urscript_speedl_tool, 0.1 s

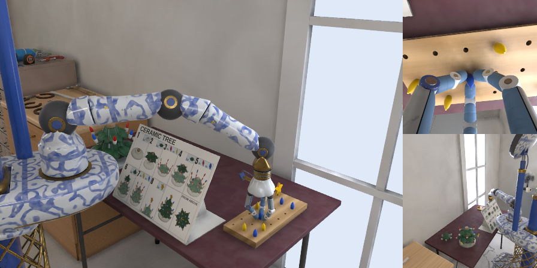R 210 736 1099, 3 100 0, 98 -3 17, 13, tips 0 -14 146, 13 8 146, -13 8 146. Base. Camera 1514, 0 37 93, 100 -1 0

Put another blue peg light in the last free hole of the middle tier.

speedl(in_tool([0.000, 0.000, 0.000, 0.00, 0.00, 0.00]), a=5)
rq_move(255)
set_thumb([0.000, 0.009, 0.000])
set_index([-0.018, -0.010, -0.001])
set_middle([0.010, -0.005, 0.000])
set_base([0.000, 0.000, 0.00])
